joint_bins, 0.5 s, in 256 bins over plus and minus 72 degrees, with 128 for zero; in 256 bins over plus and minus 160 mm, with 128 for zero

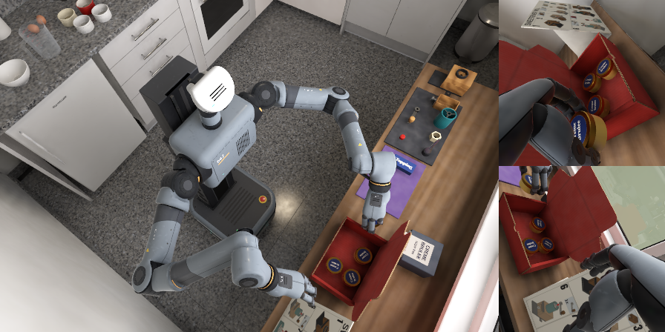R joints 44 76 -10 122 80 -88 13, 545 -264 250, 12 -17 -98, 84 54 1, 96, tips 17 -13 122, 29 106 123, 6 107 125, -18 107 121. L joints 55 53 -37 104 78 -65 -27, 643 102 123, 33 3 -94, -27 96 -6, 50, tips 17 -13 124, 26 -78 125, 6 -79 125, -13 -42 57. Torso joints 533. Base. Camera 536 -339 1175, -31 30 -90, 79 61 -6

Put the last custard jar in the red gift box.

128 128 128 128 128 128 128 255 128 128 128 128 128 128 128 128 128 128 128 128 135 111 117 125 120 130 130 92 128 128 128 128 128 128 128 128 128 128 128 128 128 128 128 128
